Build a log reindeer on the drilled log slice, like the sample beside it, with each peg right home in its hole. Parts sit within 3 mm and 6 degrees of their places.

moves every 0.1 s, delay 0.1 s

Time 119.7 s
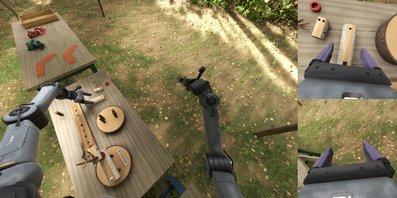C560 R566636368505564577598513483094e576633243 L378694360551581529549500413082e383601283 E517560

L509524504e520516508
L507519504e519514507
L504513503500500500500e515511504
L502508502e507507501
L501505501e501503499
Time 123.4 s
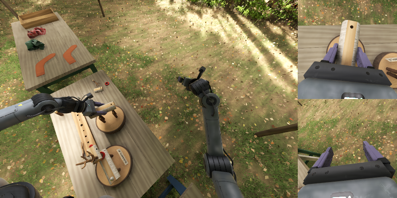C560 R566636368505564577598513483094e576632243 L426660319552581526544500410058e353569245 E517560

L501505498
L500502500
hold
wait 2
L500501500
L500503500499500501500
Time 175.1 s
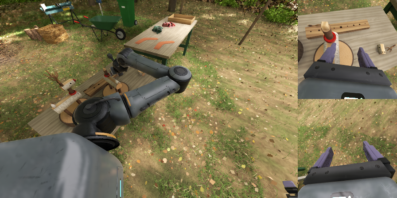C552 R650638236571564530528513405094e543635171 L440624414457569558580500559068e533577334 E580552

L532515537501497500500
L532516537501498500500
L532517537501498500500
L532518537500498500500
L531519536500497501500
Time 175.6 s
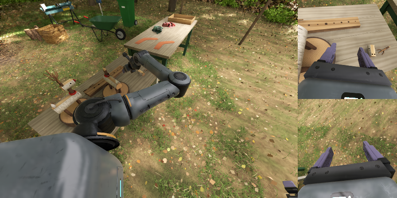C552 R650638236571564530528513405094e543635171 L458634435454568556577500564068e532581335 E580552

L530520536501497501500
L531521536501498500500
L531521535501499500500
L530523535501498500500
L527525532
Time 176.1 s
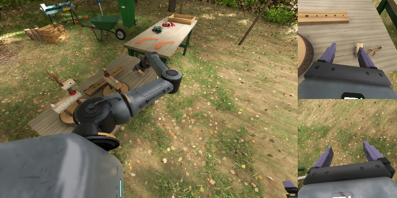C552 R650638236571564530529513405094e543635171 L474645455450567554574500568068e523584346 E580552

L523526528500499500500
L517523519
L510517510
L505511504
L502505501
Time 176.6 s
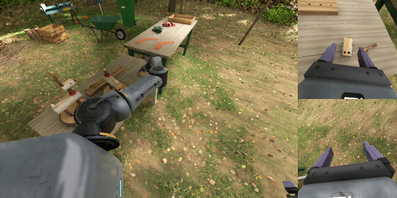C552 R649638236571564530529513405094e543635171 L483656466448567553572501569068e512588355 E580552

hold
hold
L498505502501499500500
L496511504
L493518507500498500500
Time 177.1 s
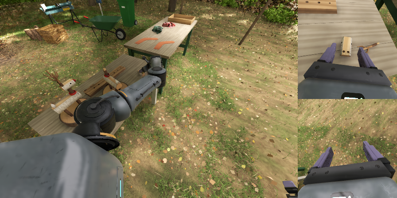C552 R650638236571564530528513405094e543635171 L483659467448567554572500570068e509590356 E580552

L491522509500498500500
L491521509
L493518507
L496512504500499499500
L498506503
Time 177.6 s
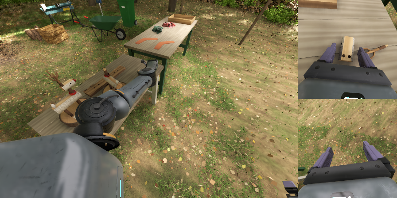C552 R649638236571564530529513405094e543635171 L479669471447567552570500571068e495596363 E580552

hold
hold
hold
L500501500500501500460
L500501500500500500460
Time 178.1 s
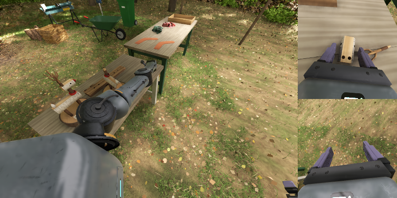C552 R650638236571564530528513405094e543635171 L478670471447567552570499572068e494596363 E580552

L500500500500500500460
hold
hold
L501500500500500500460
L501501499500500500490
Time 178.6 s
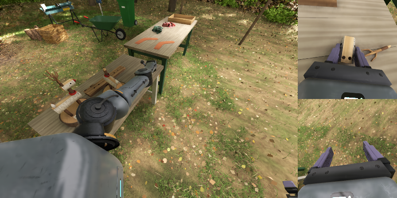C552 R650638236571564530528513405094e543635171 L478670471447567552570499572044e494596363 E580552

L500501499500500500490
L500500499500500500490
L500498499
L500493499
L499483500
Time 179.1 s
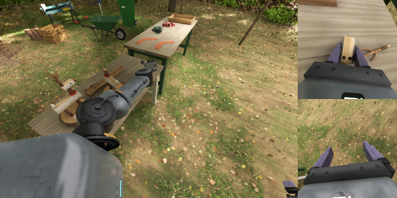C552 R650638236571564530528513405094e543635171 L479669471447567552570499571044e496595362 E580552

L498473499
L494464494
L489458489
L483455484e532482482
L478454481500499501500
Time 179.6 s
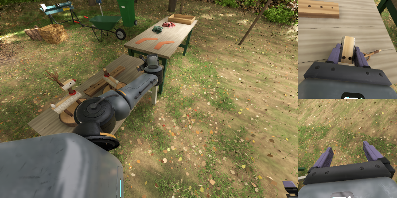C552 R650638236571564530528513405094e543635171 L475651468448567553570499571044e512585355 E580552

L475455478500498501500
L473458476
L472460474
L471461473499499500500
L470463472
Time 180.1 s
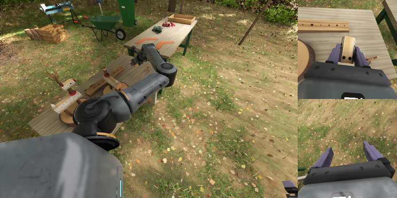C552 R650638236571564530528513405094e543635171 L461628454447567552569499572044e523576346 E580552

L468464472500498501500
L468466471
L467468470
L466470469499499500500
L464473468
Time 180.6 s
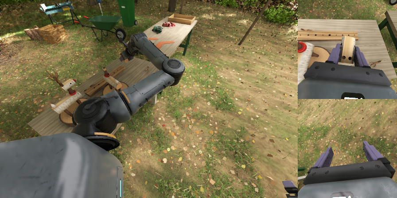C552 R650638236571564530528513405094e543635171 L444609438446567551568499573044e526569343 E580552

L463476466500498500500
L463480465
L462487465
L463495466499499500500e492497509
L469505471e491503510
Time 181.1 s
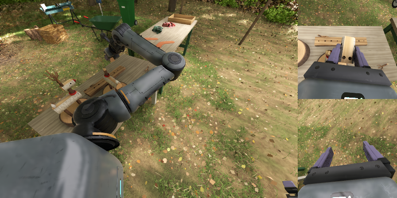C552 R650638236571564530529513405094e543635171 L424598419445567550567499575044e523564346 E580552

L477512479500499500500e493506508
L487514488e497506504
L495511495
L499506499
L500502500
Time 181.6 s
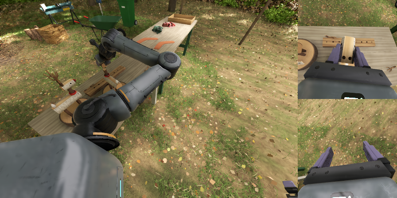C552 R650638236571564530528513405094e543635171 L415604410444567549566500575044e521567348 E580552

hold
L500500500
hold
L500501500
L500503500
L500506500
L500508500
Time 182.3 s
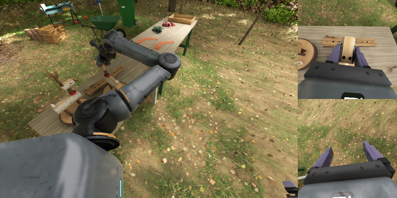C552 R650638236571564530528513405094e543635171 L415605410444567549566500575043e521568348 E580552

L500508500
L500508500
L500508500
L500507500
L500507500
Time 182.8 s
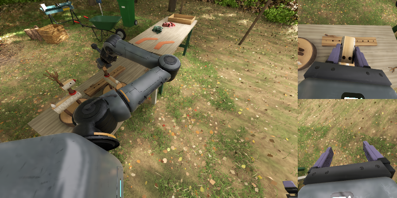C552 R650638236571564530528513405094e543635171 L415609410444567549566500575043e522570348 E580552

L500507500
L500505500
L501503500
hold
hold
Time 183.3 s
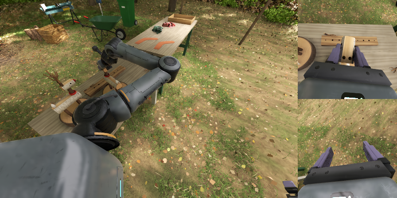C552 R650638236571564530528513405094e543635171 L415612410444567549566500575043e522571347 E580552

hold
L500501500499500500515
hold
hold
hold
hold
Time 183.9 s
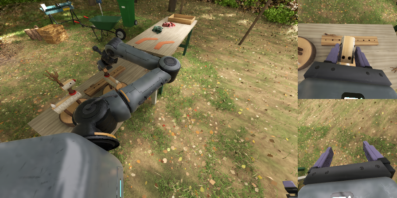C552 R650638236571564530528513405094e543635171 L415612410444567548566500575058e522571347 E580552

hold
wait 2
L500498499
L501496499
L503491497
L505483495
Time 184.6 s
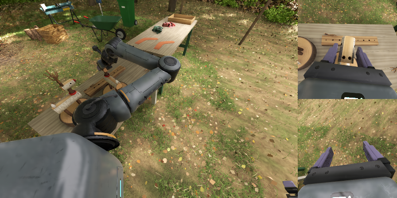C552 R650638236571564530528513405094e543635171 L416611410444567548566500575058e522570347 E580552

L506476495
L506472496
L505473496
L503480497
L502489498
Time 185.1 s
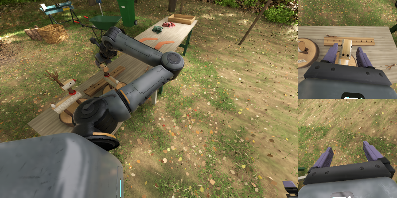C552 R650638236571564530528513405094e543635171 L419597407444567549566500575058e524563345 E580552

hold
L500499500
hold
hold
B497502498
B488508491
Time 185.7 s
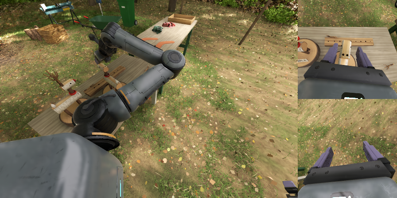C552 R650638236571564530528513405094e543635171 L419596407444567548566500575058e524563344 E580552

B477517481
B467525472
B459531466
B454535463
B454535462
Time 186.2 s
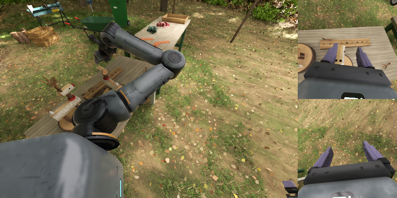C552 R650638236571564530529513405094e539635171 L419596407444567548566500575058e523563345 E580552

B458532465
B464527470
B473520478
B485512487
hold
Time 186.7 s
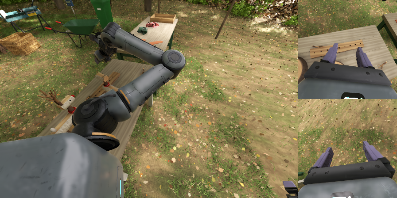C552 R649638236571564530528513405094e543635171 L419595407444567548566500575058e524563344 E580552

hold
hold
hold
hold
hold
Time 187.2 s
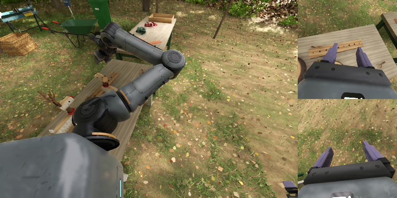C552 R650638236571564530528513405094e543635171 L419596407444567548566500575058e524563344 E580552

hold
hold
hold
hold
L505503506500502500500
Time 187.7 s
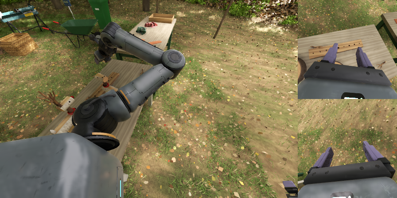C552 R650638236571564530528513405094e543635171 L419596407444567548566500575058e524563344 E580552

L512507513500505500500
L520512523501508500500
L527517532501511500500
L532522537501513500500
L533525538501514501500
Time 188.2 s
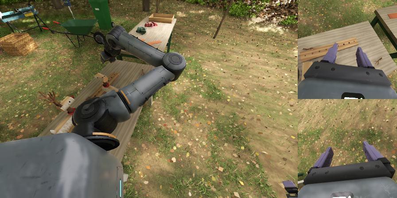C552 R650638236571564530528513405094e543635171 L429602419452567556576500565058e526567343 E580552

L533527537501514501500
L532527536501514500500
L532528537501514500500
L531528537501514500500
L531529536501514500500
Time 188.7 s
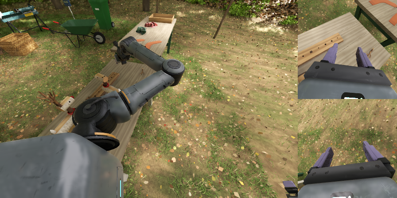C552 R650638236571564530528513405094e543635171 L446617440467566568590500543058e525574344 E580552

L532530535501513500500
L532531534501513500500
L531530534501513500500
L530531534502513500500
L529531534502513500500
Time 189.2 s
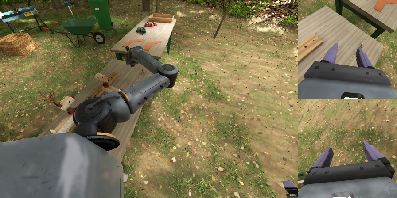C552 R650638236571564530529513405094e543635171 L464634459485565575598500520058e520582349 E580552

L530533533501513500500
L528533532501512501500
L524533528501510501500
L520532522501509500500
L512525514501506500500
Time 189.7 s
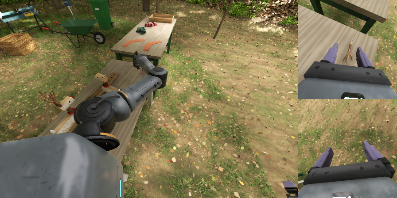C552 R650638236571564530529513405094e543635171 L479652476501563577600500498058e509591356 E580552

L505516507
L501507503500501500500
L501502501
hold
hold
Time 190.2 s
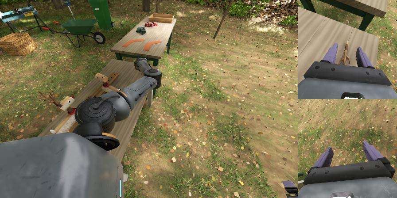C552 R650638236571564530528513405094e543635171 L481659479505563578600500494058e506593357 E580552

L500504502500500500473
L500510506
L500517510
L500521512500501500500
L501519511
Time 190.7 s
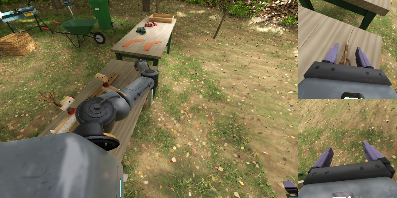C552 R650638236571564530529513405094e543635171 L482665483505563577600500493040e499597360 E580552

L501515509
L501510505
L500505503
L501502501
hold
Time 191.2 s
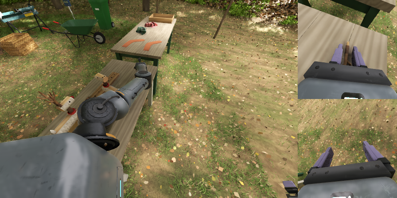C552 R650638236571564530528513405094e543635171 L482670486506563577600500493031e492600362 E580552

hold
L500500500500500500469
hold
hold
hold
hold
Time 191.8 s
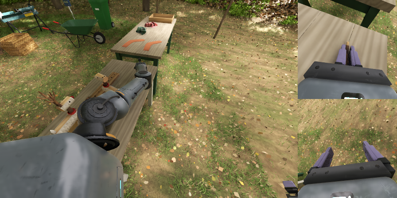C552 R650638236571564530528513405094e543635171 L482670486506563577600500493011e493600362 E580552

hold
L500498500
L500495500
L500489500
L500481500
L500480500
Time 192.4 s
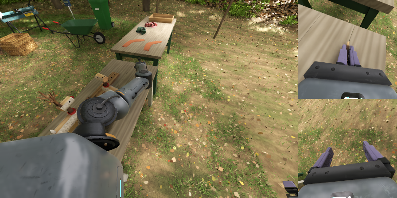C552 R650638236571564530528513405094e543635171 L482667486506563577600500493010e495597362 E580552

L501483501
L500489500
L500495500
hold
hold
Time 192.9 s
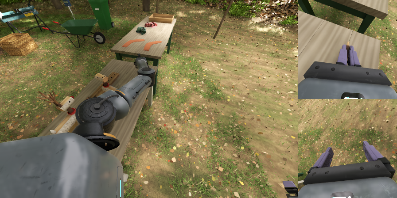C552 R650638236571564530528513405094e543635171 L482660486506563577600500493010e497594362 E580552

hold
R500499500 L500499500
R500496500e500496500 L500496500e501498499
R500491500e500491500 L500492500e500494499
R500487500e500487500 L500488500e500488500
R500484500e500483500 L500484500e500483500
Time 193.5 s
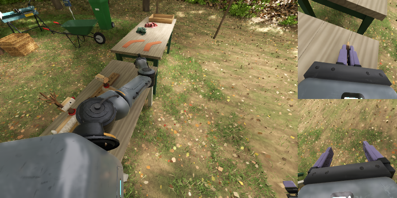C552 R649638236571564530529513405094e543635171 L482660486506563577600500493010e497595362 E580552

R500480500e500480500 L500480500e500480500
R500476500e501478501 L500476500e501478500
R500475500e501478502 L500474500e502477500
R500476500e501479501 L500476500e501477500
R500479500e500480500 L500479500e501479500
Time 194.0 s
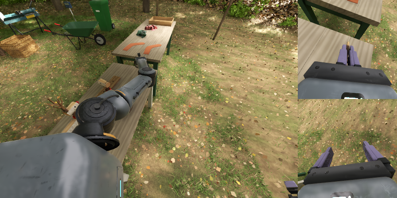C552 R649636236571564530529513405094e544634171 L482658486506563577600500493010e498594362 E580552

R500482500e500481500 L500482500e500481500
R500482500e500481500 L500482500e500481500
R500482500e500481500 L500482500e500482500
R500482500e500481500 L500481500e500482500
R500482500e500481500 L500482500e500482500
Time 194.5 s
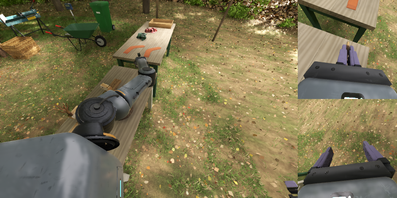C552 R649636236571564530528513405094e544634171 L482658486506563577600500493010e498594362 E580552

R500482500e500481500 L500482500e500481500
R500480500e500480500 L500480500e500480500
R500480500e500480500 L500479500e500480500
R500480500e500480500 L500481500e500481500
R500480500e500480500 L500480500e500480500
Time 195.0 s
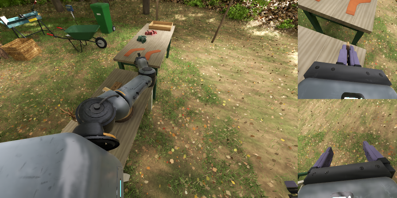C552 R649636236571564530529513405094e544634171 L482658486506563577600500493010e498594362 E580552

R500480500e500480500 L500480500e500480500
R500481500e500480500 L500481500e500480500
R500481500e500480500 L500481500e500480500
R500480500e500480500 L500480500e500480500
R500479500e500480500 L500479500e500480500
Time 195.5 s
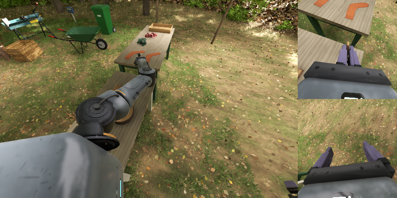C552 R649636236571564530528513405094e544634171 L482659486506563577600500493010e498594362 E580552

R500480500e500480500 L500480500e500480500
R500481500e500480500 L500481500e500481500
R500481500e500480500 L500481500e500480500
R500481500e500480500 L500481500e500480500
R500480500e500480500 L500480500e500480500
